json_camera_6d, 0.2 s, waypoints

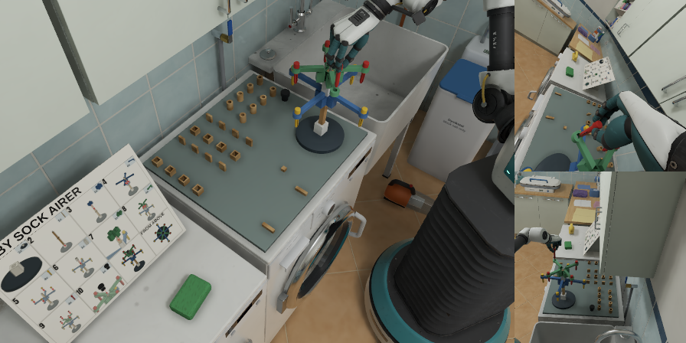R 208 -267 1066, -19 63 75, -83 30 -46, 9, tips 15 34 124, 24 57 126, 6 59 125, -10 43 55, -22 41 51. Base. Camera 1901, 0 -62 -79
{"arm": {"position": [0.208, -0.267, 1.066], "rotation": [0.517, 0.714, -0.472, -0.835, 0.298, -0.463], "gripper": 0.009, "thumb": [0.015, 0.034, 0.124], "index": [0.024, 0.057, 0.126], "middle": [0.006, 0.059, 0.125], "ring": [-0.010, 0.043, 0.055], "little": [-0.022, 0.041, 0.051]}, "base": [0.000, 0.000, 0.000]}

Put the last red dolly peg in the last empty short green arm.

{"arm": {"position": [0.207, -0.261, 1.074], "rotation": [0.511, 0.714, -0.479, -0.838, 0.287, -0.465], "gripper": 0.000, "thumb": [0.016, 0.044, 0.120], "index": [0.022, 0.051, 0.124], "middle": [0.006, 0.055, 0.123], "ring": [-0.010, 0.043, 0.055], "little": [-0.021, 0.041, 0.051]}, "base": [0.000, 0.000, 0.000]}
